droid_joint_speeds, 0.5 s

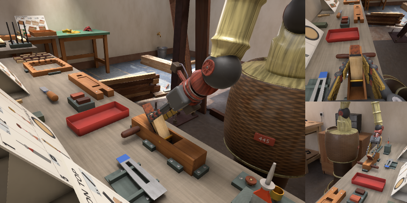R joints 14 9 55 100 -78 46 -21, 394 -289 888, -13 -69 -71, -98 18 0, 43. Torso joints 267. Camera 852 52 1209, -70 -57 -43, -63 78 2

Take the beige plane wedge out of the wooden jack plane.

[0.28, -0.23, -0.27, 0.24, 0.16, -0.15, -0.50, 0.76, 0.000]
